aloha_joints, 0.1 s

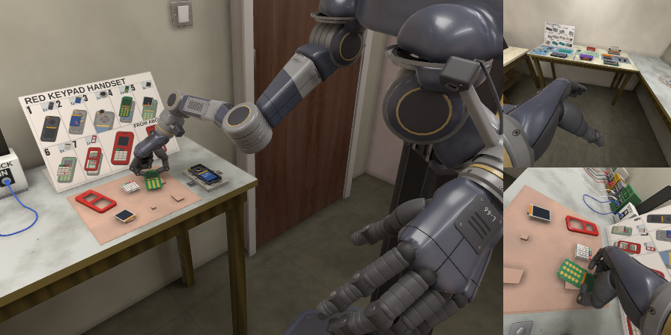R joints -22 57 86 73 -22 -70 -74, 588 -302 844, 1 0 -100, 97 24 0, 19, tips 17 23 107, 17 71 108, 6 43 74, -10 41 66, -21 39 60. L joints -31 -53 125 135 91 -82 47, 250 420 1136, 61 -33 -72, -52 -85 -5, 96, tips 15 12 123, 21 -106 124, 4 -106 125, -13 -107 122, -28 -104 102. Torso joints 614. Base. Camera 366 669 1401, -7 -87 -49, -100 9 -1
[-0.550, -0.921, 2.178, 2.356, 1.593, -1.435, 0.821, 1.00, 0.015, 0.012, 0.123, 0.021, -0.106, 0.124, 0.004, -0.106, 0.125, -0.013, -0.107, 0.122, -0.028, -0.104, 0.102, -0.384, 1.003, 1.504, 1.278, -0.383, -1.230, -1.285, 0.20, 0.017, 0.023, 0.107, 0.017, 0.071, 0.108, 0.006, 0.043, 0.074, -0.010, 0.041, 0.066, -0.021, 0.039, 0.060, 0.614, 0.000, 0.000, 0.000]

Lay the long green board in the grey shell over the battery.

[-0.549, -0.921, 2.178, 2.356, 1.594, -1.436, 0.821, 1.00, 0.015, 0.012, 0.123, 0.021, -0.106, 0.124, 0.004, -0.106, 0.125, -0.013, -0.107, 0.122, -0.028, -0.104, 0.102, -0.379, 0.993, 1.509, 1.265, -0.367, -1.217, -1.292, 0.20, 0.017, 0.023, 0.107, 0.016, 0.071, 0.108, 0.006, 0.043, 0.074, -0.010, 0.041, 0.066, -0.021, 0.039, 0.059, 0.614, 0.000, 0.000, 0.000]
